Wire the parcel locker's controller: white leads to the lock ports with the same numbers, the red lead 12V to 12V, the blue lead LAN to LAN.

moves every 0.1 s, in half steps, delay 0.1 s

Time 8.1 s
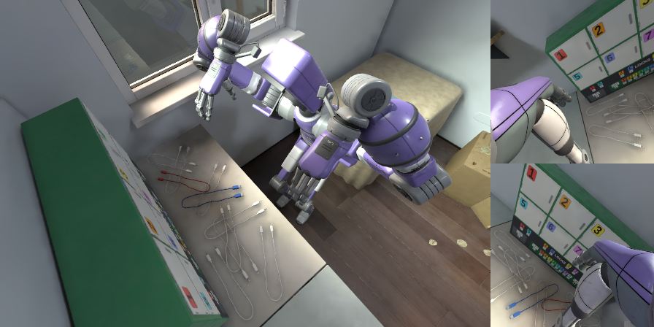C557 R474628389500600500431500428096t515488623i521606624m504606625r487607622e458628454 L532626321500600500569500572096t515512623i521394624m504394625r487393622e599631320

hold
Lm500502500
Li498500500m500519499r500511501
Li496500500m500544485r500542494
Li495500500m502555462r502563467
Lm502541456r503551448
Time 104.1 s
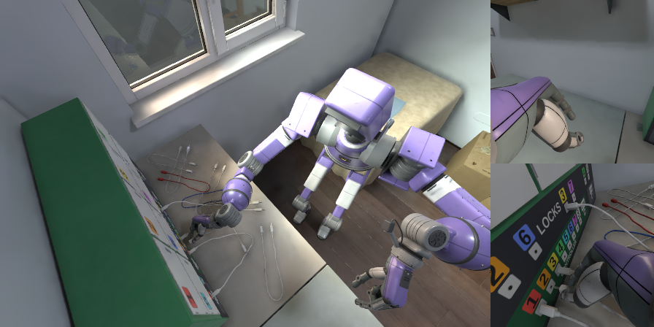C557 R432739316456569443434519573000t518536625i516557625m507545563r490543556e492722393 L563675263440579490509519598013t515473624i515433625m506456574r490460566e665672288

R496498497504500489500
R496500497
R494500496
R494502496
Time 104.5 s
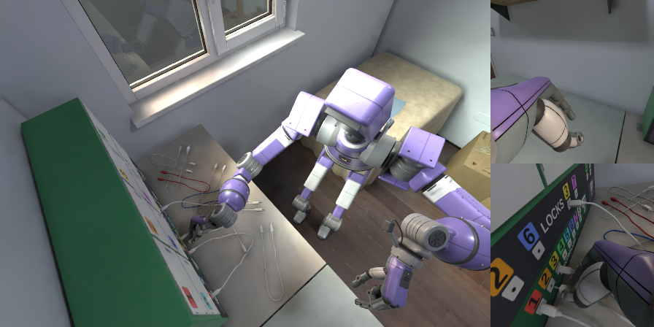C557 R431738316461573444436521573000t518536625i516557625m507545563r490543556e492721391 L563675263440579490509519598013t515473624i515433625m506456574r490460566e665672288

R496504497
R496504497
R495502498
R494498496
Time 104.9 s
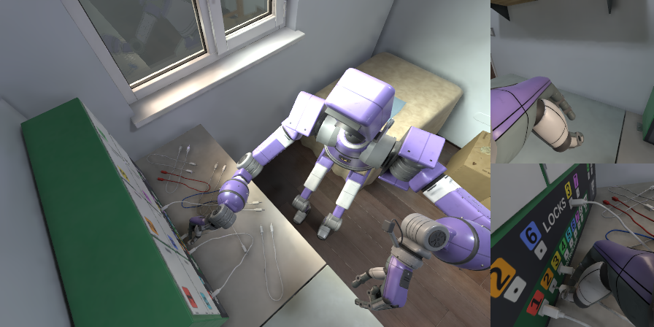C557 R431739315461573444436521573000t518536625i516557625m507545563r490543556e492721391 L563675263440579490509519598013t515473624i515433625m506456574r490460566e665672288

hold
hold
hold
R502502499
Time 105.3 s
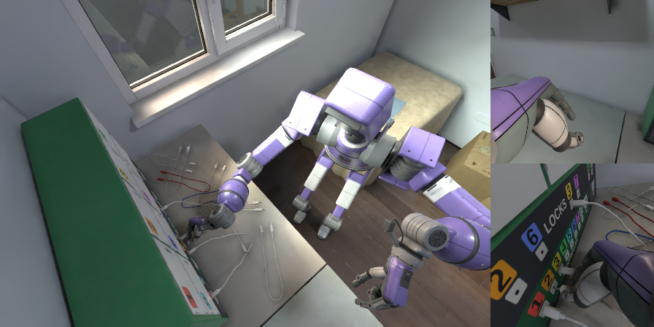C557 R430739316461573444436521574000t517537625i516557626m507545563r490543556e492720390 L563675263440579490509519598013t515473624i515433625m506456574r490460566e665672288

R506502504
R508502507
R509500509e496500511
hold
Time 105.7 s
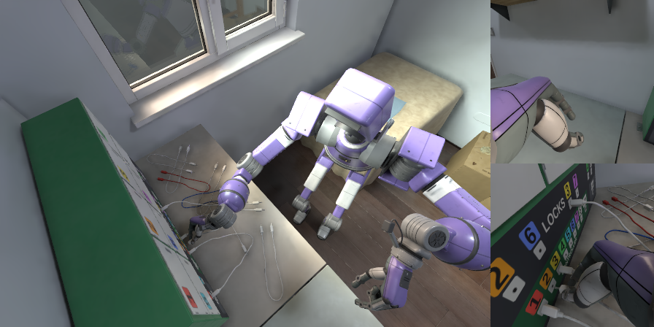C557 R432739316460573444436521573000t518536625i516557626m507545563r490543556e491721392 L563675263440579490509519598013t515473624i515433625m506456574r490460566e665672288

R503500501
hold
Rt504534483
hold
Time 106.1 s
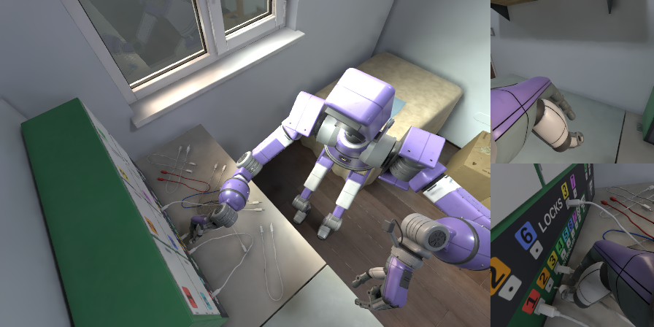C557 R432739317460573444436521573000t518536625i516557625m507545563r490543556e491721392 L563675263440579490509519598013t515473624i515433625m506456574r490460566e665672288

R500498500496500506500
R502496499496500513500
R502496499495498516500
R502496499495498516500
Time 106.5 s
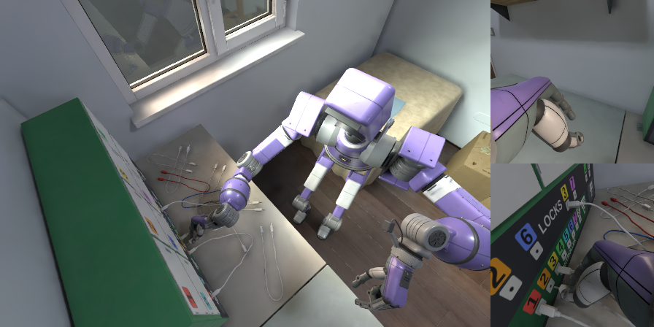C557 R432738316456569443434519573000t519536625i516557625m507545563r490543556e492723394 L563675263440579490509519598013t515473624i515433625m506456574r490460566e665672288

R499498498
R496500497
R495500496
R495502496
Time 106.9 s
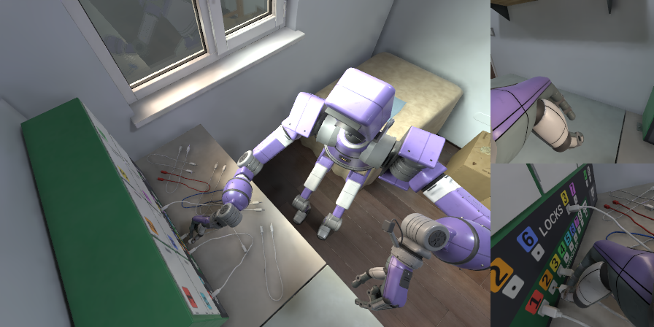C557 R432738316453566441433517572000t519536625i516557625m507545563r490543556e492723395 L563675263440579490509519598013t515473624i515433625m506456574r490460566e665672288

R496504497
R495504498
R495502498
R494500496
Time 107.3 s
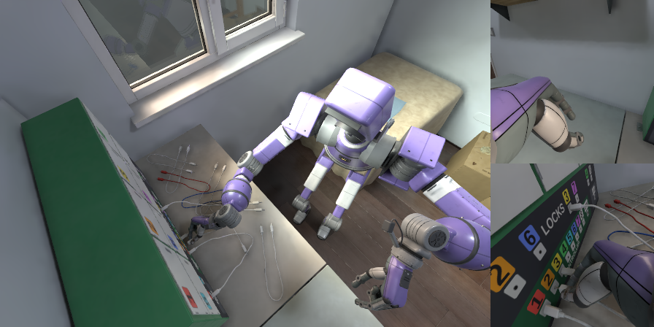C557 R431738315453566441433517572000t519536625i516557625m507545563r490543556e492723394 L563675263440579490509519598013t515473624i515433625m506456574r490460566e665672288

hold
R495500496
hold
hold
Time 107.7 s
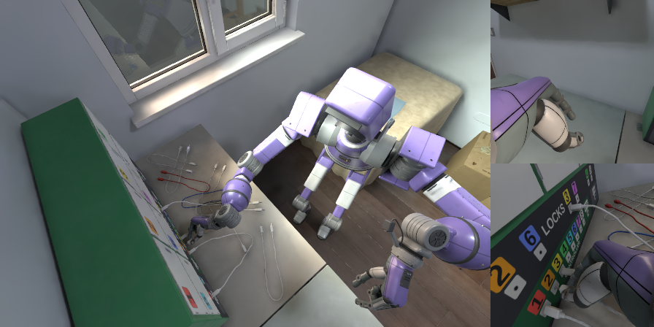C557 R431738315453566441433517572000t518537625i516557625m507545563r490543556e492723394 L563675263440579490509519598013t515473624i515433625m506456574r490460566e665672288

R500502500
R504502503
R507502505
R509500509501500502500
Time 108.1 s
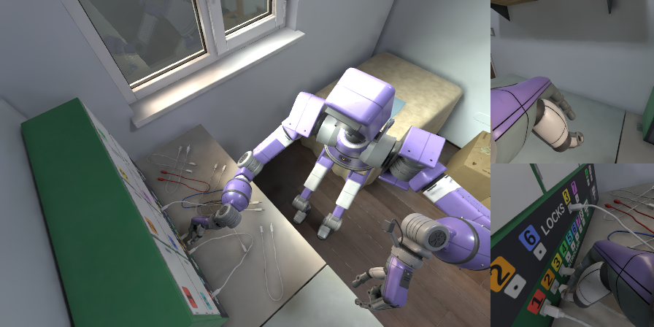C557 R431738316453566441433517572000t519536625i516557625m507545563r490543556e492723395 L563675263440579490509519598013t515473624i515433625m506456574r490460566e665672288

hold
hold
hold
R502502499497502499500
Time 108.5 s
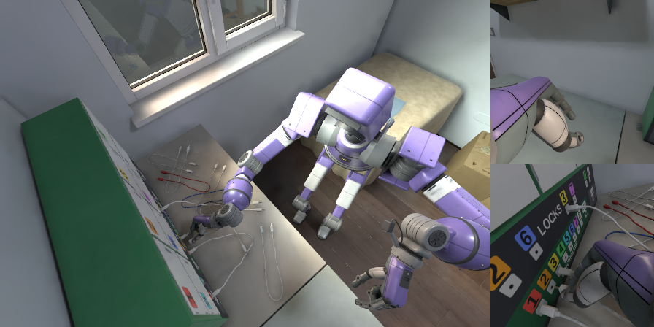C557 R432738317453565441433516572000t519536625i516557625m507545563r490543556e493724396 L563675263440579490509519598013t515473624i515433625m506456574r490460566e665672288

R502504499496504500500
R500506500496504502500
R497506499496504502500
hold
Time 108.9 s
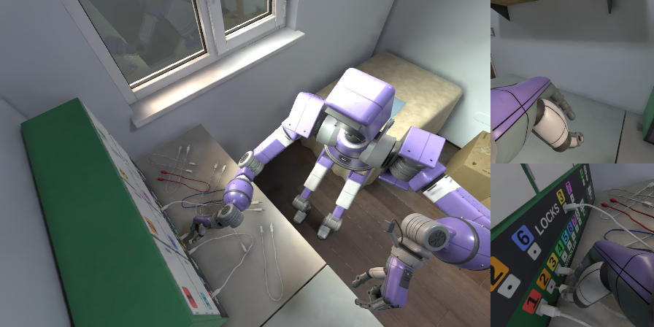C557 R432739316451563441434518573000t519536625i516557625m507545563r490543556e493725395 L563675263440579490509519598013t515473624i515433625m506456574r490460566e665672288

R496502497
R495502496
R494502496
R495502498
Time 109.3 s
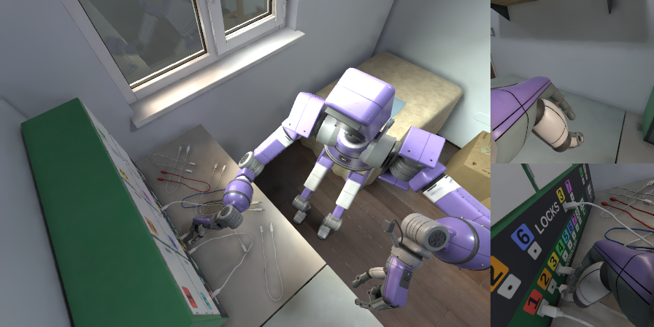C557 R431740316450563441435518574000t519536625i516557625m507545563r490543556e493724394 L563675263440579490509519598013t515473624i515433625m506456574r490460566e665672288

R495502498t501534483i507467482
R495500496
R495498496498500501500
R495500496
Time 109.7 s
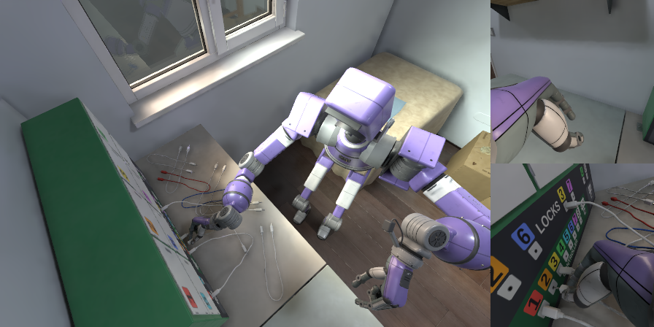C557 R431740316450563441435518574000t517537625i516557626m507545563r490543556e493724394 L563675263440579490509519598013t515473624i515433625m506456574r490460566e665672288

hold
hold
hold
R502500499
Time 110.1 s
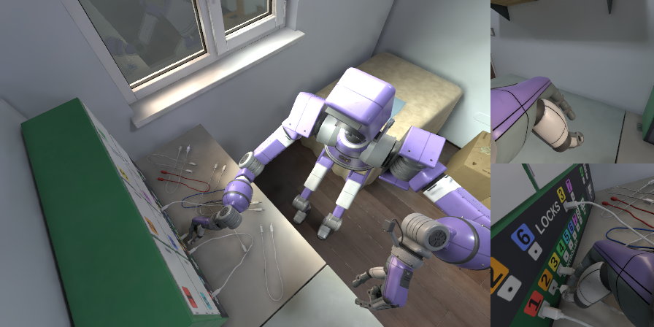C557 R431740316450563440435518574000t517537625i516557626m507545563r490543556e494724394 L563675263440579490509519598013t515473624i515433625m506456574r490460566e665672288

R505500502
R507500505e496500509
R511500508
hold
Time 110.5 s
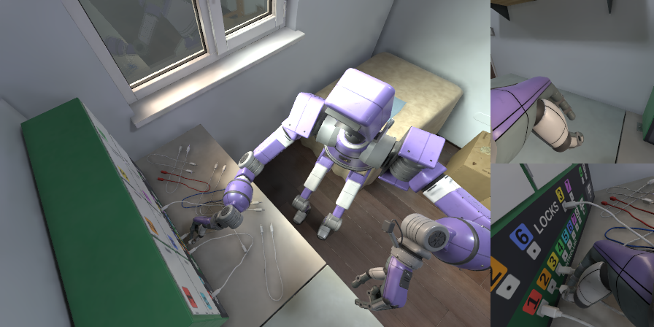C557 R432740316450563440435518573000t517537625i516557626m507545563r490543556e493725396 L563675263440579490509519598013t515473624i515433625m506456574r490460566e665672288

hold
hold
R499494498501500497500
R499490498503498496500
R498486496504498495500
